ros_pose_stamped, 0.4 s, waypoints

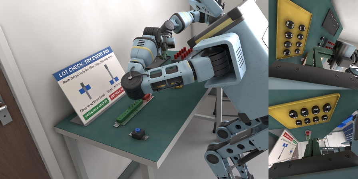R 445 -5 145, -20 74 -65, -96 -27 -1, 4. L 443 25 164, 16 -61 -77, 20 -75 63, 4. Base. Camera -161 1093 575, 56 -71 -44, -82 -55 -16
right_pose: {position: {x: 0.4448, y: -0.0049, z: 0.1447}, orientation: {x: -0.723, y: 0.547, z: 0.332, w: 0.259}}
right_gripper: {position: 0.0036}
left_pose: {position: {x: 0.4434, y: 0.0247, z: 0.1636}, orientation: {x: 0.933, y: 0.124, z: 0.044, w: 0.334}}
left_gripper: {position: 0.0040}
base: {forward: 0.0000, left: 0.0000, turn_left: 0.000}

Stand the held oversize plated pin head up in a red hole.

right_pose: {position: {x: 0.4463, y: -0.0086, z: 0.1467}, orientation: {x: -0.728, y: 0.543, z: 0.328, w: 0.261}}
right_gripper: {position: 0.0186}
left_pose: {position: {x: 0.4425, y: 0.0280, z: 0.1661}, orientation: {x: 0.934, y: 0.124, z: 0.043, w: 0.332}}
left_gripper: {position: 0.0004}
base: {forward: -0.0002, left: 0.0000, turn_left: 0.000}
